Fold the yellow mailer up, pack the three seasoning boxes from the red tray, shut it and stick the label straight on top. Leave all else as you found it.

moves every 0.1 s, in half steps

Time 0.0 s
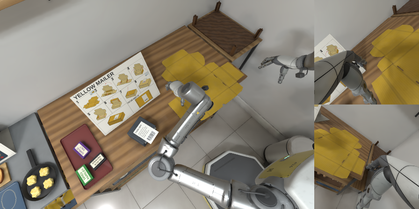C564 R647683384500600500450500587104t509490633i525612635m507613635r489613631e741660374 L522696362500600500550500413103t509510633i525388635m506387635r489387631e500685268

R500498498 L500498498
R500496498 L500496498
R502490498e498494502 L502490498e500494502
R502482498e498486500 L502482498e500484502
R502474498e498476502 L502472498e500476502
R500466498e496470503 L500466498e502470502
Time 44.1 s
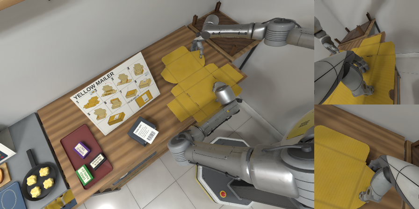C564 R562718453508586450458549577060t512513634i526588635m506589635r489589631e635634406 L587722374501600500478501402049t513483634i525417635m507418635r489417631e522665283

Ri499500501
R501498496m500501501 Lt500497500
R501478492
R502456487i500498500
R507442485m500499499e545476535
R511440482t500498500i500499500m500501499r500502500 Lt501496500m500497502
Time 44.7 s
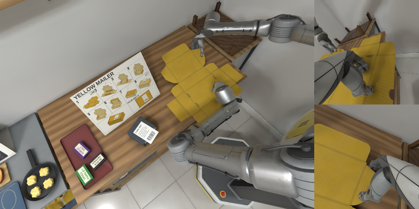C564 R563711451508586450459549577061t512513634i525590635m506590636r489589631e643632410 L586722374501600500478500402049t513483634i525417635m506417635r489417631e522665283

R513440480t499494500i500504500m500505499r500506500
R516442477500496500500t499491500i500509500m500508500r500509500 Li499501500
R522440472503490504500t498490500i500512500m500510500r500510500
R527442469505482507500t498490500i500513499m500511500r500510500
R531452470508478509500t498489500i500511499m500511500r500510500 Lt501496500
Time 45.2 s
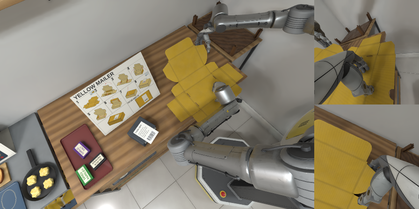C564 R568696445509588454452545576087t510501634i524606635m506601635r489602632e659627417 L586722374501600501478501402048t513482634i524417635m506418635r489417631e522665283

R532462474508478511500t498490499i501512497m500510500r500509500 Lm500496502
R529468477508478511500t499493499m500507500r500508500 Lt501495500
R529470477508476509500i500502499m500504500
R529474477506474511500i500496502
R531480478505472515500i500492503
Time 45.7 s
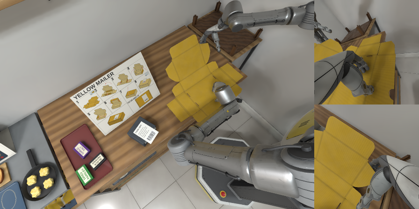C564 R576687439509593464433533567104t509490633i525618632m506612635r489613632e675624420 L586722374500600501478501402048t513482634i524417635m507417635r489417631e522665283

R533484478505470515500i500490504
R533486478505470515500i500487504e555488501
R531488480503470516500i500487504 Lt501495500m499496502
R531488482503470516500i500490503 Li501500500
R531490482500468514500i500492502
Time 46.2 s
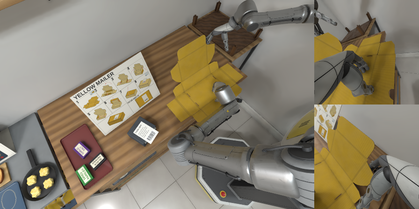C564 R584683434504595470414518547103t509490633i525605637m506612635r489613632e690622419 L586722374500600500478500402048t513482634i524417635m507417635r489417631e522665283

R531488482500464514500i500495501
R530490483500464512500i500498500
R530492483498464513500
R529496481498464513500i500501500
R527498481500464512500
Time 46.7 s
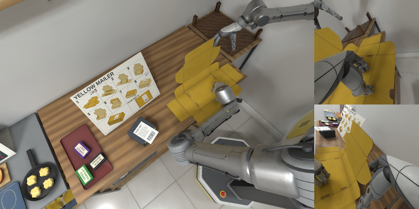C564 R592681429502596472402507517102t509490633i524604637m506612635r489613632e700619418 L586722374500600500478500402048t513482634i525417635m507417635r489417631e522665283

R523498480499462508500 Lm499495502
R519498479499462506500i500499500
R516500475499460506500
R514502475497464505500i501500500
R507500483498478502500 Lt501494500i500500501
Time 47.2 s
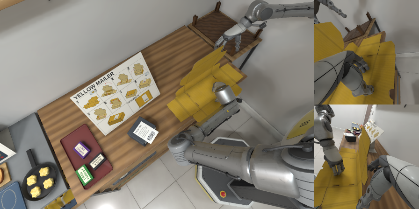C564 R597681424504596473401499483102t509490633i524604637m506612635r489613632e701619418 L586722374500600500478500402048t513482634i525417635m507417635r489417631e522665283

Ri501501500
R497500496500498500500i501502499
R498500498
hold
R494504503500498498500i501499501
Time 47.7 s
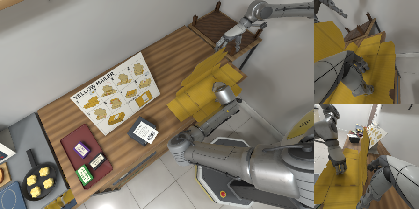C564 R598681423504596473402499480103t509490633i524605636m506612635r489613632e701619418 L586722374501600501478501402048t513481634i525417636m506417636r489417631e522665283

R476524526500490498500i501498501
R457546548500480500500i501498500 Lt501495499i499500499
R448564553500476500500i501500500 Lm500496501
R449576543500476500500
R454584528502478500500
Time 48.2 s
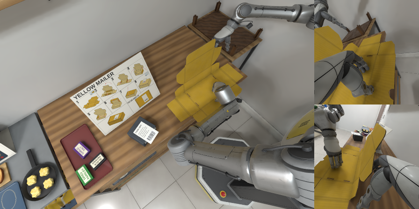C564 R590691432508596473406499467103t509490633i525605637m506612635r489613632e681627418 L586722374500600500478501402048t513482634i524417635m506417635r489417631e522665283

R462588515504480499500
R479586495504484499500i500501500
R498576476504488499500i499505499e469530483 Li500500501
R523538457506494501500i499506498
R539498443509498503500 Lm500497502
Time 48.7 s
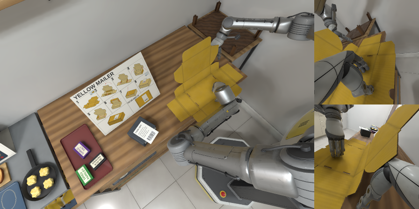C564 R585712431512596476412499453104t509490633i525609636m506612635r489613632e670636415 L586722374501600501478501402048t513481634i525417635m507417635r489417631e522665283

R550486435 Lt501495500
R547496433i501504499
R542516440500500502500i503505499 Lt501495501
R537532445 Li500499500
R529542456i504503499e526518487
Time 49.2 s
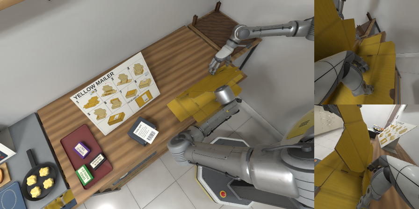C564 R596714416510597479411499454104t509490633i520613634m506612635r489613632e689637413 L586722374500600500478501402047t513481634i525417636m507416635r489417631e522665283

R521546468e509518490
R514540475i509500501 Lm499497502
hold
Ri511496502
Ri511495502m502498502
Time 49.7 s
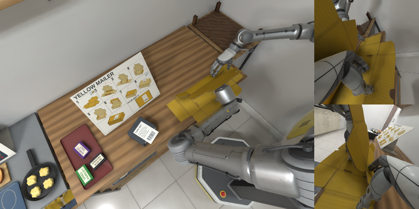C564 R598716414504597477410494457104t509490633i519616633m505614634r489613632e693639412 L586722374500600500478500402047t513481635i525417635m506417636r489417631e522665283

Ri512495502 Lt501496499
Ri512493503m502497502
Ri512492503m502497501 Lm500497501
Ri512492503
Ri511492503m502497501 Li501498500
Ri511491503
Ri512490503m502496502
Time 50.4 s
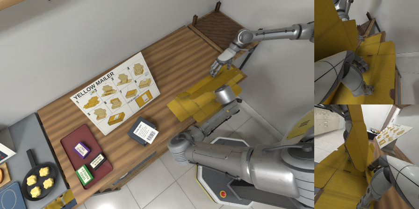C564 R598716414504597477410493457104t509490633i521616634m507613635r489613632e693639412 L586722374500600501478501402048t513481634i525417635m507417635r489417631e522665283

hold
Ri512489503
Ri513488504m501497501
Lt501496501
Ri513487504
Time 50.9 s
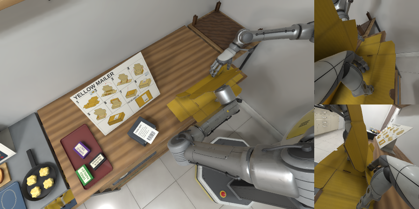C564 R597716414504597477410493458104t509490633i522615634m507613635r489613632e693639412 L586722374500600500478500402048t513481634i525417635m507417635r489417631e522665283

Ri514487504m500497501
Ri514487504 Li500498501
Ri514486504 Lm499498502
hold
Ri514486503m499498500
hold
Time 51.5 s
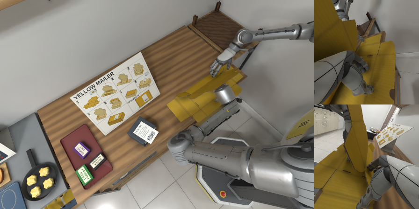C564 R597716414504597477409494458104t509490633i523615634m507612636r489613632e693639412 L586722374500600500478500402047t513481635i525418636m506417636r489417631e522665283

R509522480t501504501i509490503r500498500 Lt501497499
R496496499t501507501i503490503m500496500r500495500
R480470524t501509501i502488502m500493500r500492500
R467462558t502510500i502485502m500491500r500490500 Li500497500
R466470587t502509499i500487500m500490499r500490500
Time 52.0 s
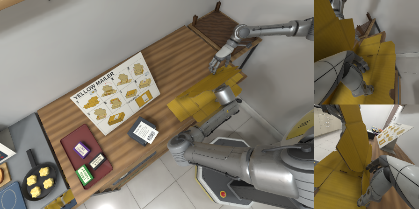C564 R594712420509597478411498455087t510501634i525603636m506604636r489604632e687636414 L586722374500600501478501402048t513481634i525417636m506417636r489417631e522665282

R474482600501496496500t501509500i500491500m500489500r500490500 Lm500498501
R491488599t501508500i500491500m500489500r500490500
R523482575502506502500t502509500i500490500m500489500r500489500
R554468554505512503500t502510500i500489500m500490500r500489500e546474510
R572452542505516505500t500503500i500496500m500495500r500496500e579466511 Lt501496501
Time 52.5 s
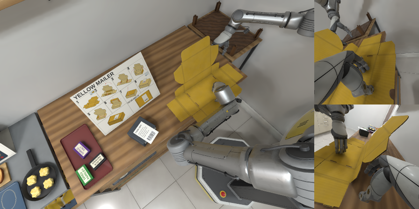C564 R597706442508597478410498457056t513515634i525587636m506586635r489587632e680632417 L586722374501600501478501402048t513481634i525417635m507417635r489417631e522665283

R573442534505514507500t500503500i500496500m500497500r500497500
R568452494512502508500t500501500
R560468449518488509500t500508499i500494499m500497499 Lt500499500i500496500m499496501r500498500
R545494417519484507500t500501500i500499500m500499500 Lt500501500i500495500m499494501r500497500
R529514406515488506500 L495516495502498500500i499494500
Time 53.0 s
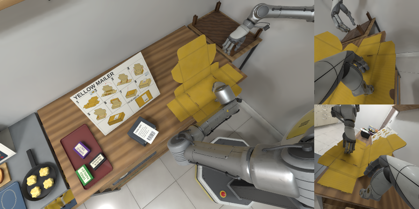C564 R613696437501600491410497456045t514521634i525581635m506582635r489584632e706624415 L586722374500600500478500402048t513481634i525416635m506416635r489415631e522665283

R506532404511490502500e538506483 L496488487508488499500e506514477
R486538407509490503500t500499500 L498462476514476500500t500501500i500501500m500500501r500502500e513526455
R465536417509492503500 L499458468520468501500t500496499m501503499e528538440
R449532428506494501500 L500478462521466503500t501490499i500507500m501505499
R434528436 L500492462521466505500t500501500i500501500r500501500
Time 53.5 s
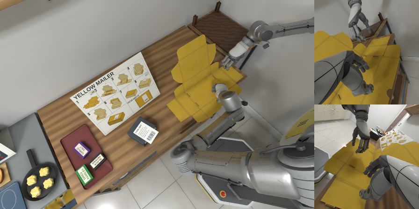C564 R607705416500600499414500449048t513518634i525583636m506583635r489584632e709629412 L585716369499599512498512401045t514477634i525416635m507415635r489416631e526672271

R425526440 L498498464521466506500i500501500
R421528440500500502500 L496498462519468507500
R421532440 L497498460519468507500
R425536440 L497498460519466507500e556528446
R432540445 L499498460521466506500e554524450
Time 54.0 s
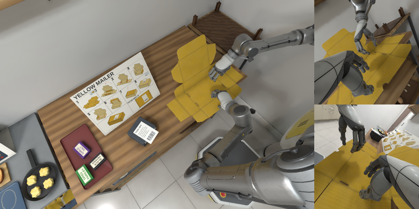C564 R589713402500600499414500448048t513518634i525583636m506583635r489584632e692643410 L584715361490596525523527407048t513481634i525417635m507417635r489416631e541681255

R458540467 L499498460521466506500
R486538488 L499498460519466507500
R500536498 L501498459519466507500
R502534500 L501498461517468507500
R502522498 L502498475511480504500
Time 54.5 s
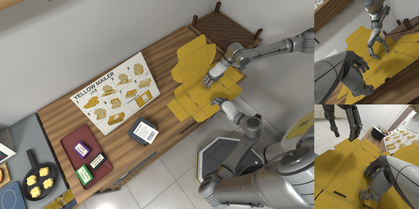C564 R581722396499600500414499449049t513518634i525582635m506583635r489584632e686649407 L583714350474589537549545426048t513481634i525417635m507417635r489416631e555686243

Ri500501500 L499502492
Rm500501500
Rt500502500i500502500
Rt500503501
hold
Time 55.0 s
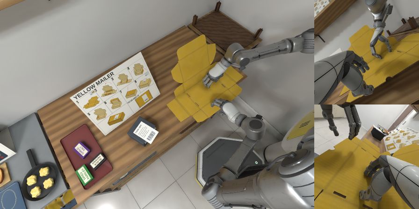C564 R581722396500600500414500449049t513517634i525582635m506582635r489584632e685649407 L582714349472588538552547428048t513481634i525417635m507417635r489416631e557686242

Ri500503501 L500520500e494500503
Rt500503501m500501501 L500556502e495500505
L492564514
L481538530
L477504532
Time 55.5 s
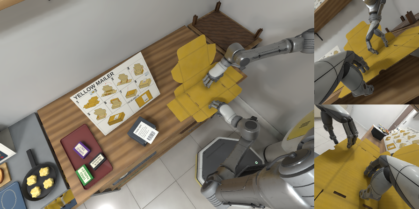C564 R581722396500600500414500449048t513518635i525582635m506583635r489584632e685649407 L581724352472588538551547428048t513481634i525417635m507417635r489416631e556687245

Rt501503500 L487480516
Ri500503500 L493458507
Rt501503499i500504500 L490438512497500496500e488498512
R504522499 L480430528495500495500e483496529
Rm500501501 L469434542495500497500t501495500
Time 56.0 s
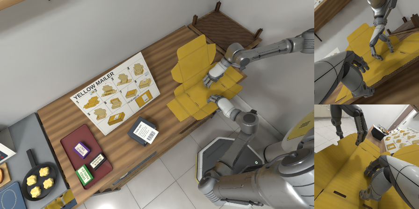C564 R581722396500600500414500449049t513518634i525583635m506583635r489584632e685649407 L577713357474590536552544427053t512487634i525417635m507417635r489416631e553686249

L462450551495500497500t501493500
Ri500503501 L456468560495500497500t502491500
Rt501504500 L450490565495500497500t502489499e475490557
L451512567495500497500t502488499e473488553
Rt501504501m501501501 L454532561495500497500t502489499e479490544
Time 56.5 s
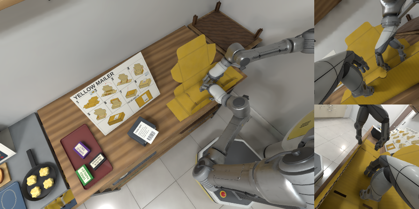C564 R581722397499600500414499449049t513518634i525583635m506583635r489584632e686649407 L567707372477592532553539425050t513484634i525417635m507417635r489416631e548684262

L462544549495500497500t502490499e488494535
L475536531497500496500e494496521
L486524515t502490500e495498509
Lt502487500
Ri501503500m501500500 L491522508503498504500t502485500
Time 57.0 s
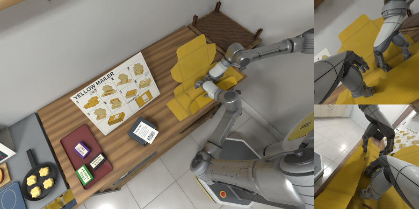C564 R581722397499600501414500449048t513519634i524583636m507583636r489584632e685649407 L562712378481594528554534423053t513486634i525417635m507417635r489416631e546683267

Rm500501500
Rm500501500 Lt503484499
Rm500500501 Lt503483499
Rm500500501 Lt503482499
Ri501502501
Rt501503500 Lt503481498
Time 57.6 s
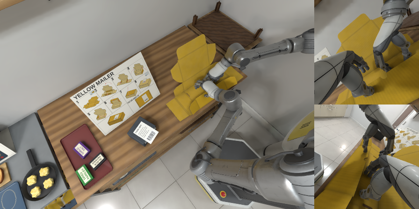C564 R581722397499600501414500449049t513519634i525584635m507583636r489584632e685649407 L562712378481594527554533423052t513485634i525417635m507417635r489416631e546683268

Rm499500500 Lt503480498
Rt501503499
Lt504480498
Lt504479498
Ri501502500
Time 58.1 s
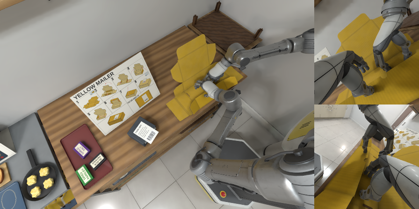C564 R581722397499600500414499448049t513518634i525583636m506583636r489584632e685649407 L562712378481594527554533423051t513484634i525417635m507417635r489416631e546683267

Rm501500500 Lt504478497
Ri501501500 Lt504478497
hold
Rm500501500
Rt501505501
Lt504479496
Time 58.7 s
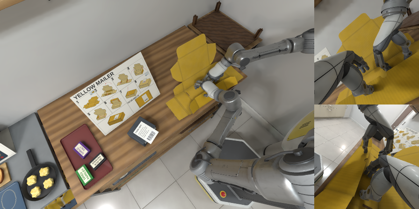C564 R581722397499600500414499449049t513518634i525584635m507583635r489584632e685649407 L562712378480594527554534423049t513482634i525417635m507417635r489416631e546683267

hold
Ri501500500 Lt503483497
L497512505t503486497
Rt501507499 Lt502487498
Lt502488498
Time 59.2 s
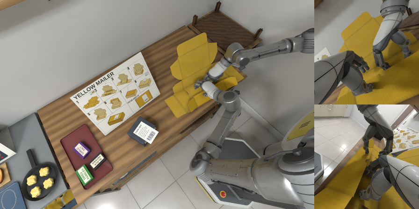C564 R581722397500600501414500449051t513517634i525583635m506583635r489584632e685649407 L562713378480594528554535423042t514476633i525417635m507417635r489416631e546683267

Rt501508499 Lt502490498
Ri500500501 Lt502490499
Rt501506500i500499500m500499500 Lt501491499
Rt501509499i499496500m500498500 Lt501492499
Rt501509499 Lt501493499
Rt501509499 Lt501494500
Rt501508500 L505498493502500502500t501495500
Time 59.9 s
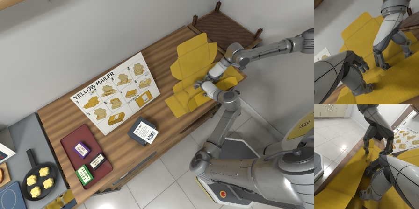C564 R581722397499600500414500448049t513517634i524583635m506582635r489584632e685649407 L562713379480594528554535424043t514477633i525417635m507417635r489416631e546683267

Rt501507500i500497500 L520472472t501495500
Ri500498500 L532458450504504501500t500497500
L541458430505508503500t500499500e497502448
Rt500506500 L532468424505514503500t500502500e481492436
L510474425502520502500t499506500e460480430
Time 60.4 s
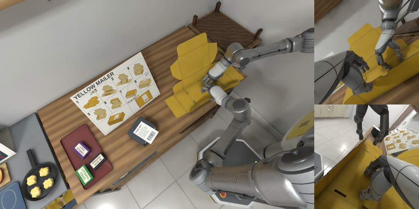C564 R581722397500600500414500448049t513517634i525583635m506581635r489584632e685649407 L569703364481592533547538421041t514475634i525417635m507417635r489416631e545683257

Rt500505500i500498500 L482480428500524500500t499507500e438466419
Rm500501500 L455484429500526500500e418446413
L456488443500520500500e428446425
L477496470500510498500e463470462
L495500493
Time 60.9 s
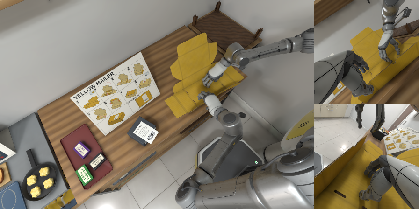C564 R581722397500600501414500448050t513516634i525582635m506582635r489584632e685649407 L561700351486593535534538414047t513481634i525417635m507417635r489416631e529673239

hold
hold
Rt500506499i500498500m500499500
Rt500507499
Rt501507500 L500502500
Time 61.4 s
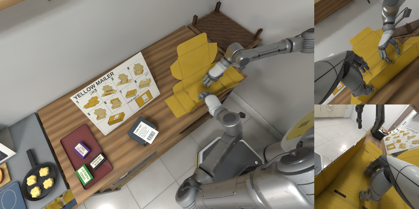C564 R581722397499600500414500448050t513516634i525582635m506582635r489584632e685649407 L561700352486593535534538414047t513481634i525417635m507417635r489416631e529673239

Rt501508500i500497500
Rt501508500 L500500500
Rt501508500
Rt501507500i500497500
Ri500498500 L493500497500502500500
L459504487500512500500
Rt500506500 L425510478500524500500
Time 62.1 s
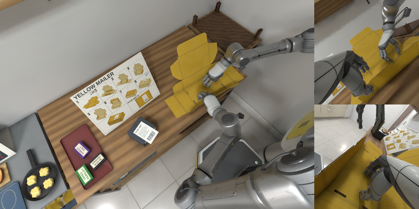C564 R581722397500600500414500448049t513517634i525583635m506581635r489584632e685649407 L559701351487593535531538413047t513481634i525417635m507417635r489416631e526670236

L426526480502524502500
L452544490504516501500e476464466
Rm500501500 L478570504504504501500e518510485
Rt501506499i500499500 L489582518504496501500e541536501
L480558536e522530525
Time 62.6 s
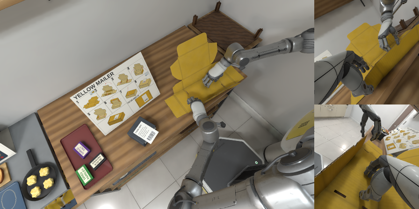C564 R581722397500600501414500448049t513517634i525583635m506582635r489584632e685649407 L547715350490592539522540411047t513481634i525417635m507417635r489416631e522665229

L465520555502504500500e487504545
Rt501508500i500497500m500499500 L470500572500514500500e464488565
Rt501509500i500496500 L489494579500522500500e461484578
Rt501510500 L520494580498526500500
Rt501510499 L545494573498526500500
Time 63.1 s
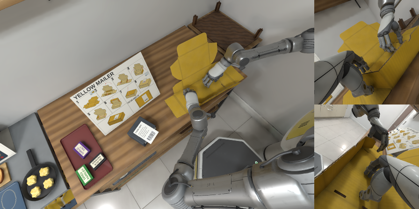C564 R581722397500600501414500449049t513516634i525582635m506581635r489584632e685649407 L544717368495591540510540409049t513482634i525417635m507417635r489416631e516664246

Rt501509499 L566498556496528499500
Rt501508499i500497500 L569500535494528499500
Rt501508500 L518494513492522499500e461458543
Rt501507500i500497500 L457486495489514498500t500498501e441432520
L420488483487510494500e432416506
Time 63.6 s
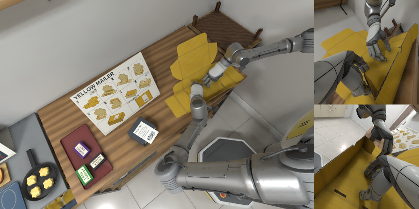C564 R581722397500600500414500449049t513517634i525583635m506581635r489584632e685649407 L551716376503594534491535407048t513482634i525417635m507417635r489416631e508656259

L415492478484508491500t500499500
L414496474482508489500t500500499
L414498472482508487500
L409506469482510487500t500501500
Ri500498500m500501500 L404512470482512489500
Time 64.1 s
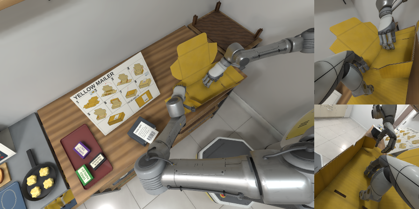C564 R581722397500600500414500449049t513517634i525583635m506581635r489584632e685649407 L529716368515597519486522403048t513481634i525417635m507417635r489416631e494633261

L404514484480514487500
L406512506477516486500
L422506542482516489500
Rt501508499i500497500 L443502569486514492500
Rt501508499 L479502577491512495500
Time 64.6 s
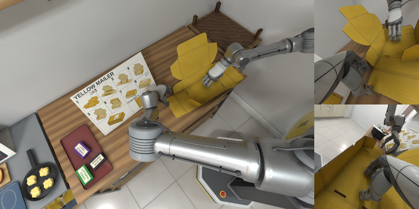C564 R581722397500600500414500449050t513516634i525582635m506582635r489584632e685649407 L508719373527596502474509404048t513482634i525417635m507417635r489416631e492615285

Rm500499500 L508502568494510499500
Rt501509500 L535504539496506501500
Rt501509500 L550504510
Rt501509500 L560504469501500504500
L565500442503500508500
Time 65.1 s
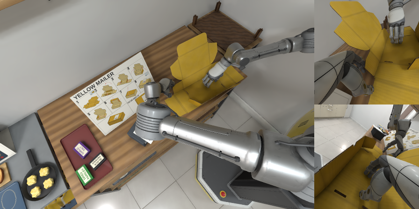C564 R581722397500600500414500449049t513517634i525583635m506581635r489584632e686649407 L515720381528596498470507405048t513481634i525417635m507417635r489416631e495615294

L573492443507500517500
Rt501507499i500497500m500501500 L583486462508502525500
L586486491507502531500
Rt501507500 L582492514506502534500i501500500e511512527
Rt501508500 L572498532502502536500e522504567
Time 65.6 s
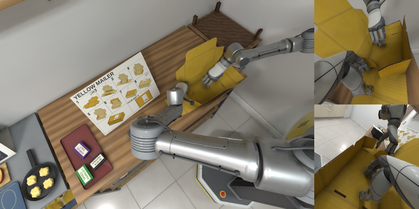C564 R581722397499600500414500449050t513516633i525582635m506581635r489584632e686649407 L535717373505600504468505405048t513481634i525417635m506418635r489416631e492617284

R510516498498502500500t501509500 L555498537502502534500t500498500i500501500m500501500r500502500e526494581
R514494502497512505500i500497500 L526486508501512520500t501495500i500505500m500504500r500505500e506476537
R521466506495522507500t501508499 L502466475503526504500m500505500r500505500
R521438506496526511500t499497501i500502501m500502501 L496450464503532495500t501496500i500505500m500505500r500505500
R523428506498528511500t499494501 L501442471501532496500t501496500i500504500m500503500r500504500
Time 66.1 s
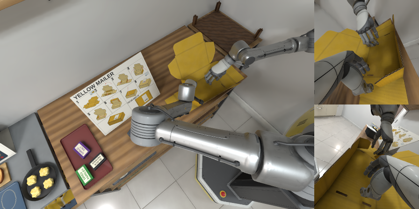C564 R584716398496600498409495460042t514523634i525581635m506582635r489584632e694648406 L541712373492599508454503411037t514477634i525422635m506423635r489422631e492611289

R522434508497526509500 L501444484500530498500i500502500m500501500
R514460508497516505500i500501500 L501464496500520500500t501488498i499506499m500503499
R505486503498506502500 Lt501482496i499510498m500506499
R500500500 L498502500498502498500t500502500i500499500m500500501
Lm500498501
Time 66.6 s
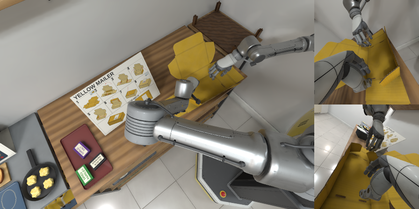C564 R586707400491600498405491472049t513518634i525583636m506583636r489584632e701648404 L541704372493599509442504419017t517463632i524431634m506428635r489424631e491601290

hold
Lt499504501
R504492499500502500500 L502492498500502500500
R506480501498508502500 L502480498500508500500
R514470502499518504500 L517474503500516502500
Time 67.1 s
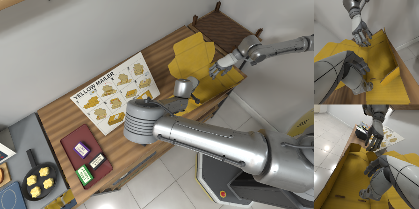C564 R587705400491600497404490474049t513518634i525583636m506583636r489584632e702647404 L541702371494599509440504420032t515474634i525425635m506425635r489424631e491599290

R528472499499526508500 L550484518498524502500
R540474497502532510500 L576494532496528503500
R544480495502534512500 L579500537496530503500
R543482493500536512500 L564508532496528503500
R538486487500536512500 L544530523498520502500
